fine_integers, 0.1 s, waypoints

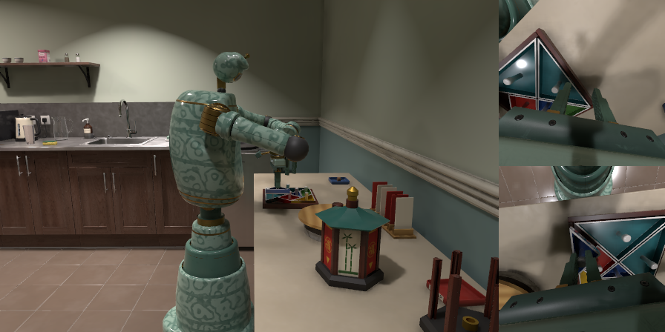R 303 -28 106, 0 -1 -100, -14 99 -1, 14. L 381 203 110, 0 1 -100, 73 68 0, 40. Base. Camera 217 -1579 509, -2 98 -20, 100 2 -1
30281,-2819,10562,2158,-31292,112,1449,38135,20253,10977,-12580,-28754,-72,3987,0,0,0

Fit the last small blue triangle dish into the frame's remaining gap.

30332,-3007,9655,2333,-31432,221,0,38184,20233,11054,-12592,-28802,89,3987,-14,2,1
